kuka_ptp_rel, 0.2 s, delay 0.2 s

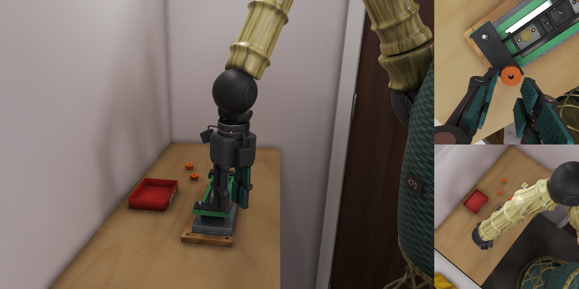R joints 153 3 24 126 -26 -32 106, 561 -51 986, 1 0 -100, -89 -46 -1, 32. Torso joints 609. Camera 631 663 1364, -5 -94 -34, -100 5 1

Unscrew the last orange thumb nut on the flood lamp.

PTP_REL {A1 1.04, A2 -4.32, A3 -3.04, A4 -1.03, A5 10.11, A6 -0.03, A7 15.20}
